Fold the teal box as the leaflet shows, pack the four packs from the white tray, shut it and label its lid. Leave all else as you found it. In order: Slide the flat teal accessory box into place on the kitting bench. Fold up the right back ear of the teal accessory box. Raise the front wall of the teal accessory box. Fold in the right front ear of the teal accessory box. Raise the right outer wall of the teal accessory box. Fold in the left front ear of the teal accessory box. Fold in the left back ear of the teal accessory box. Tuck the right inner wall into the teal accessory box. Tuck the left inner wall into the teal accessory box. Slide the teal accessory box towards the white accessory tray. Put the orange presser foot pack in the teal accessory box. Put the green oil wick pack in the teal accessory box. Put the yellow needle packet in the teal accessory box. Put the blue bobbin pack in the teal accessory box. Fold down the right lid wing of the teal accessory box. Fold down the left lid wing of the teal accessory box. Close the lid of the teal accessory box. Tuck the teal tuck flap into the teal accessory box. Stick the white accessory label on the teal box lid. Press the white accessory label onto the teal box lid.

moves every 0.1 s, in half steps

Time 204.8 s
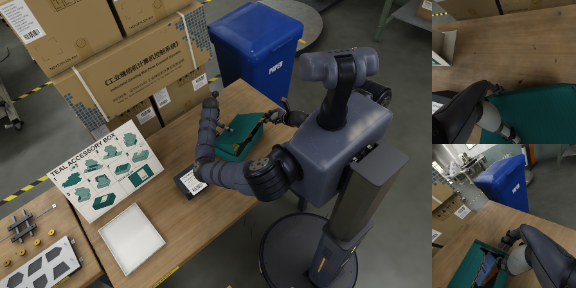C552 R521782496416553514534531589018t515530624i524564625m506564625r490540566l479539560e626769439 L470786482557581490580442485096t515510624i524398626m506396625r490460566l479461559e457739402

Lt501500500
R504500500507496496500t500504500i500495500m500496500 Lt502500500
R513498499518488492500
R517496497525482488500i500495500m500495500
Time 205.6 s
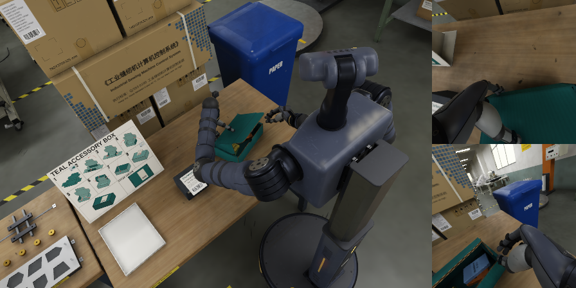C552 R526781495421560515517498599002t515537624i524554626m506554625r490540566l479539560e636764443 L471786482557581490580442485096t517510623i524398626m506396625r490460566l479461559e457739402

R510492490527480487500m500495500
R509490488529480486500t500504500
R509490488530480488500t500504500
R509490488528480489500t500504500
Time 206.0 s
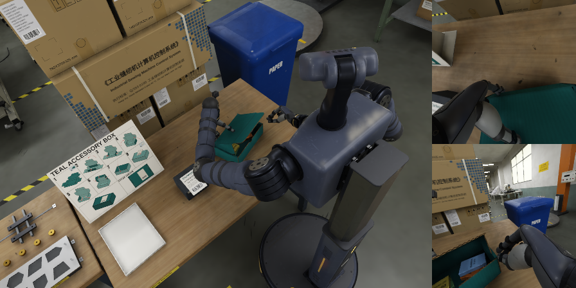C552 R528779493425564517501475597000t515540624i524551626m506551625r490540566l479539560e643760445 L471786482557581490580442485096t517510623i524398626m506396625r490460566l479461559e457739402

R508488486527482487500t501510497i498495498m500495498r500500499l500500499
R508488486530482488500t503522490i496489495m499489494r500500497l500500497
R509488483531482489500t502515494i498492497m499492496l501500497e525480507
R506484478533484493500t501506497i499496498m500497498r500500497l501501497e521486497
